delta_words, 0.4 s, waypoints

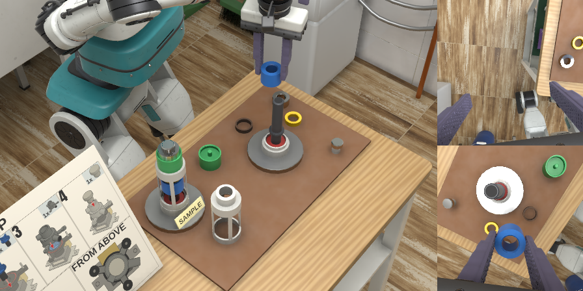R 95 1003 1100, 0 100 0, -94 0 35, 45. L 209 948 1343, 0 100 0, -46 0 -89, 128. Base. Camera 1191, -2 75 66, 100 2 0

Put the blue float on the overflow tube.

R right 8 up 37 near 66 ccw 12 close 10 L right 0 B500500500
